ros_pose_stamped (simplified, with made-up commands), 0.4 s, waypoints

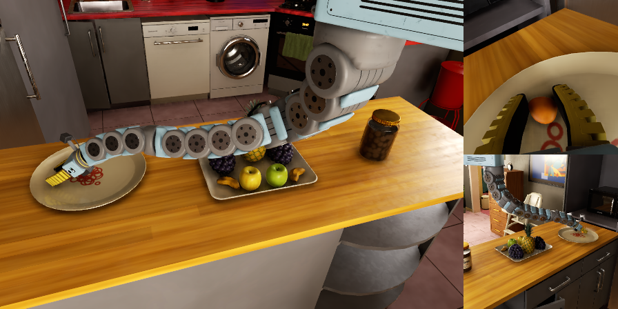R 873 296 21, 68 48 -56, 57 -82 0, 38. Base. Camera -58 618 738, 46 -66 -60, -80 -60 4
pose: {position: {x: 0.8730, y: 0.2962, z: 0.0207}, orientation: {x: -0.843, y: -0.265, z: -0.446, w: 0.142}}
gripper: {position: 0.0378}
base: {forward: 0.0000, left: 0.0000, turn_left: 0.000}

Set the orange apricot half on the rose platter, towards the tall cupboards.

pose: {position: {x: 0.8731, y: 0.2960, z: 0.0207}, orientation: {x: -0.843, y: -0.265, z: -0.446, w: 0.142}}
gripper: {position: 0.0595}
base: {forward: 0.0000, left: 0.0001, turn_left: 0.000}
